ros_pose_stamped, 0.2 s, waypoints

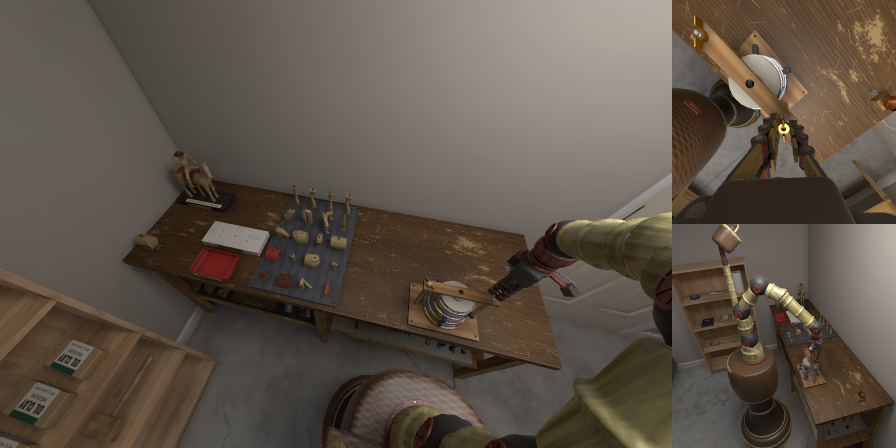R 456 -192 1068, 0 0 -100, 79 -62 0, 16. Base. Head 16 52. Camera 48 210 1767, 59 17 -79, 27 -96 0
pose: {position: {x: 0.4556, y: -0.1918, z: 1.0683}, orientation: {x: -0.899, y: -0.438, z: -0.001, w: 0.001}}
gripper: {position: 0.0156}
base: {forward: 0.0000, left: 0.0000, turn_left: 0.000}
head: {pan: 0.272, tilt: 0.909}

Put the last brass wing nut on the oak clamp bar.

pose: {position: {x: 0.4549, y: -0.2026, z: 1.0515}, orientation: {x: -0.899, y: -0.437, z: -0.002, w: -0.001}}
gripper: {position: 0.0088}
base: {forward: 0.0003, left: 0.0000, turn_left: 0.000}
